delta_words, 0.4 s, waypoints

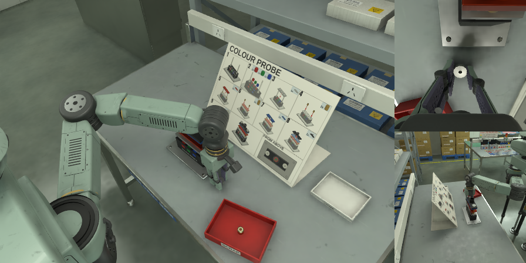R -20 799 559, 0 100 0, 75 0 66, 23. Base. Camera 820, -8 72 69, 99 11 0

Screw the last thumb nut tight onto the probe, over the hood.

R left 1 up 30 ccw 18 close 6 B500500500
